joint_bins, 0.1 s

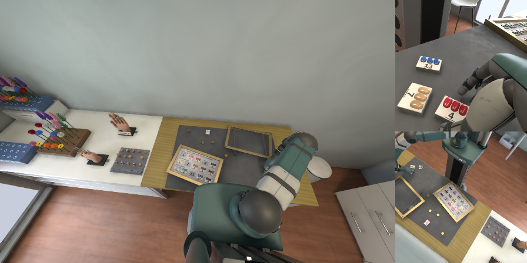R joints 40 87 59 78 -141, 358 -295 34, -41 -15 -90, -34 94 0, 31, tips 15 15 124, 15 79 125, 7 43 74. Torso joints 807. Base. Camera 11 181 967, 56 6 -83, 11 -99 0

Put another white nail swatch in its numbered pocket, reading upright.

128 129 128 128 128 67 128 132 128 129 126 128 128 128 127 128 128 128 128
